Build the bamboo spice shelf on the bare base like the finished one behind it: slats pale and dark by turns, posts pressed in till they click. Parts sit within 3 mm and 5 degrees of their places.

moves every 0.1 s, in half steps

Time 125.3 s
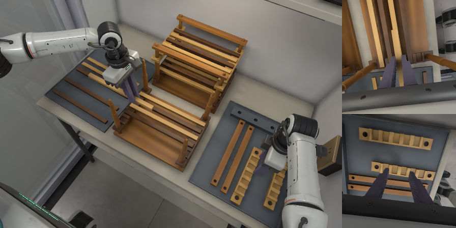C559 R579689316500600500451500413053e551610247 L473679371517598489450499413015e390610353

L583506434
L579510429500498497500
L576514426
L571520423
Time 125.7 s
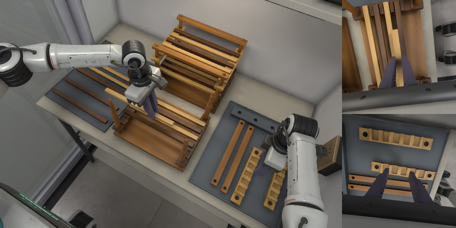C559 R579689316500600500451500413053e551610247 L489681358518598490451500413015e405611348

L567522421500498500500
L557524422
L548524428
L534522445
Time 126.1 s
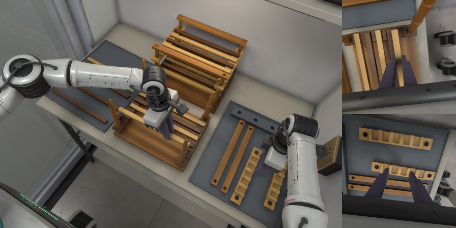C559 R579689316500600500451500413053e551610247 L504687339518598490452500412015e417613342

L522516467
L509508486
L502502496
hold
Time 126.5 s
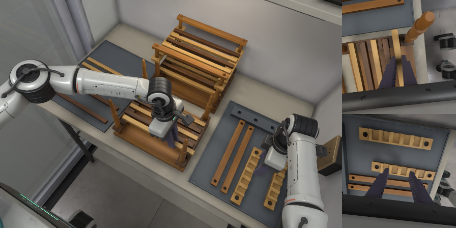C559 R579689316500600500451500413053e551610247 L507689334518598490452500412015e420614340

hold
L485508508501500501500
L472514514503500503500
L478518512501500504500
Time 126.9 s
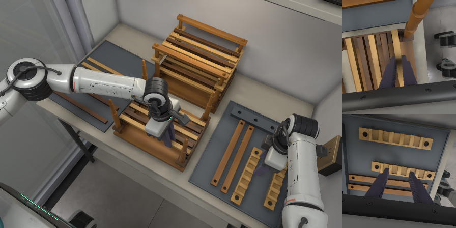C559 R579689316500600500451500413053e551610247 L504690336517598491452500412015e417615342

L491520505501500504500
L500514500
L506506497
L506504497500500497500
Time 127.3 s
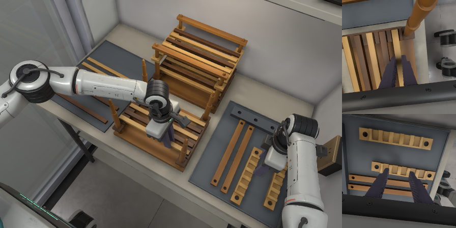C559 R579689316500600500451500413053e551610247 L503693336516598491452500412015e418616341

L503506497497500494500
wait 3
L500502500500500500510
L500502500500500500509
hold
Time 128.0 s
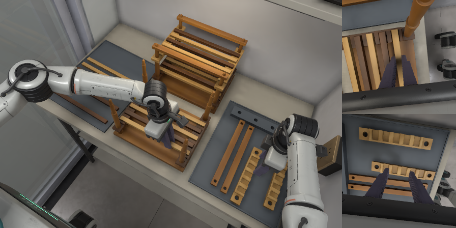C559 R579689316500600500451500413053e551610247 L503694336518598490452500412015e417617342

hold
hold
hold
hold
hold
